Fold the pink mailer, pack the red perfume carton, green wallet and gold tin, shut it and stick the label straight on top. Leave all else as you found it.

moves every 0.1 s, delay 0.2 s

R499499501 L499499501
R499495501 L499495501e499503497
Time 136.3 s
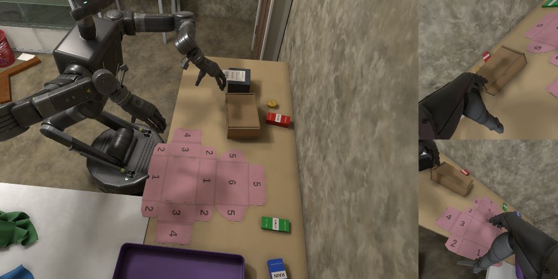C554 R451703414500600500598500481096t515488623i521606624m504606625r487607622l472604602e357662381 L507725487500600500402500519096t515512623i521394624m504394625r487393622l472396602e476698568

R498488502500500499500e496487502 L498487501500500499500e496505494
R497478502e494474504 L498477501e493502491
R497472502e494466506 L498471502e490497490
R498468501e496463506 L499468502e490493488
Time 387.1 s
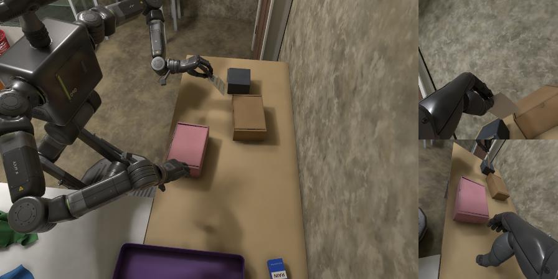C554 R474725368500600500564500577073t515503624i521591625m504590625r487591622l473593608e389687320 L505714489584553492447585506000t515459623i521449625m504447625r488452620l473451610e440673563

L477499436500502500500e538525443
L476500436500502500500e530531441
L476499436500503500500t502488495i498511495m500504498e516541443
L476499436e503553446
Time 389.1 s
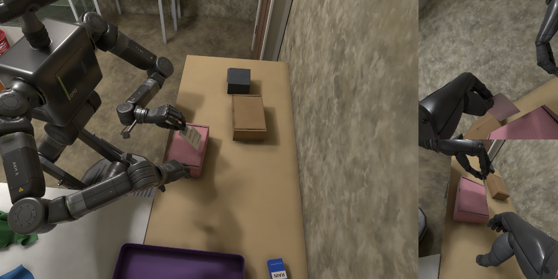C554 R474725367500600500564500577073t515503624i521591625m504590625r487591622l473593608e389687320 L480716419583553486447585510000t515459623i519449625m504448625r488452620l473451610e450718504

R501499507499498500500 L499502501t502488496i500512495m501502499
R510502527496490502500 L499514501
R520504548493481504500 L499527501
R526505561491476505500 L498532502
R524504557491477504500 L496529502e492507501
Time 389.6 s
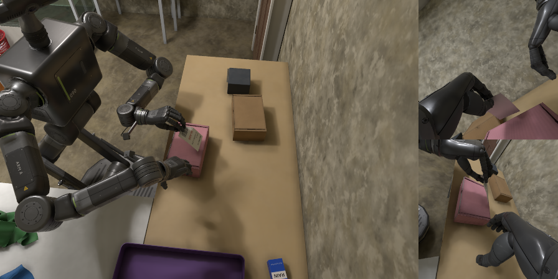C554 R476726373499600497557503582073t515503624i521591625m504590625r487591622l473593608e393687322 L479720419583553485448585510000t515460623i519450625m504447625r488452620l473451610e449719505

R514502537494485502500 L492524502e493506499
R504500514 L489521502e492507500
L487519501e491508500
R498499498501500500500 L487515500
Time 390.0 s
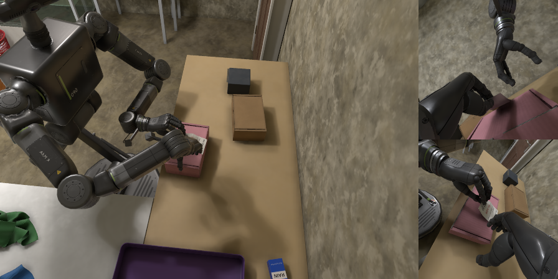C554 R485728391496599486534515593073t515503624i521591625m504590625r487591622l473593608e414687337 L478731420583553485448585509000t515460623i519450625m504447625r488452620l473451610e446722506

L492509501
R500499501
hold
hold
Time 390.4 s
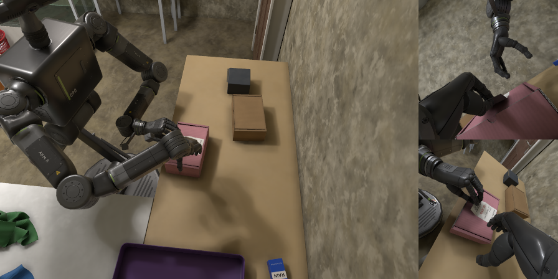C554 R484728390496599487533514593073t515503624i521591625m504590625r487591622l473593608e414687337 L474737420583553485448585509000t515460624i519450625m504447625r488451621l473451610e443725506

hold
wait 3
R499498502
hold
hold
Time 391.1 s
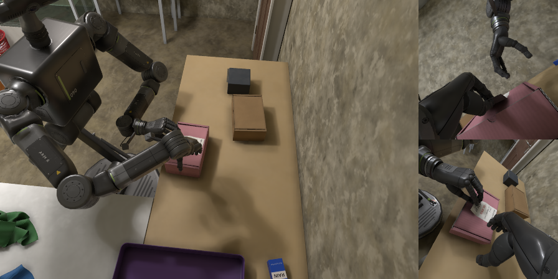C554 R484728391496599487533514593073t515503624i521591625m504590625r487591622l473593608e414687337 L474737420583553485448585510000t515460624i519450625m504447625r488451621l473451610e443725506

hold
R502506517 L498500500500497500500
R505512534 L496500500500495500500e491508492
R506516544 Le491508494
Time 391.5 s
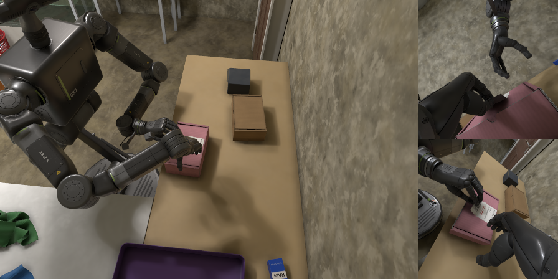C554 R484728391496599487533514593073t515503624i521591625m504590625r487591622l473593608e414687337 L474737420583553486448585509000t515460624i519450625m504447625r488451621l473451610e443725506

R506515540 L498499501500498500500
R504516530
R502516517 Lt503489496i500511495r500502499
R500515507
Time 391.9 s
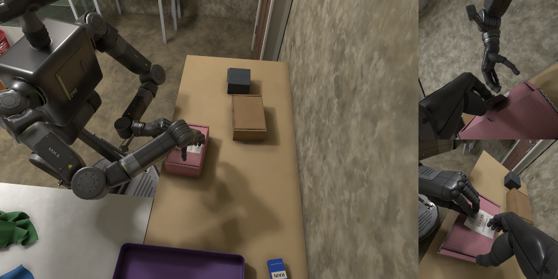C554 R487734407495599487533514593073t515503624i521591625m504590625r487591622l473593608e420690346 L474737420584553490447585507000t515460624i519450625m504447625r488451621l473451610e440727504

R499512502
R499507500
hold
Ri500502500m500502500
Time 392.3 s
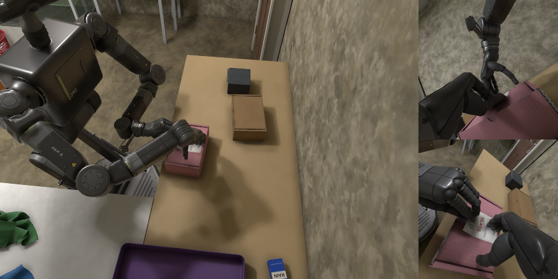C554 R488738410496599488533513593072t515503624i521589625m504590625r487591622l473593608e421692349 L474737420584553490447585507000t515460624i519450625m504448625r487452620l473451610e440727503

hold
Ri500503500
Rm501503501 Lt501494498i500506498m500501500
Ri500504500 L499497501t500499500i500501500m500500501r500500501e496502502
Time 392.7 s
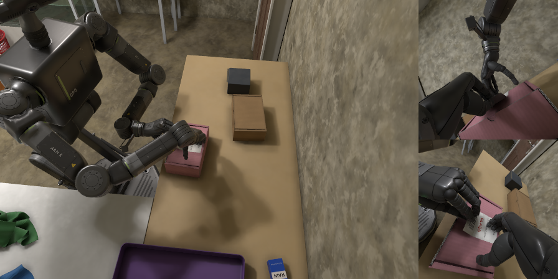C554 R488738410496599489533512594071t515503624i521589625m504590625r487591622l473593608e421693349 L474737420584553490447585507000t515460624i519450625m504448625r487452620l473451610e440727503

Lt500501500i500499500m500499500r500499500l500499500e495503502
Ri500504500 Lt500502500i500498500m500498500r500498500l500498500
Lt500502499i500496500m500497499r500497500l500497500
Ri500504500m500503501 Lt500502500m500496500r500496500l500496500
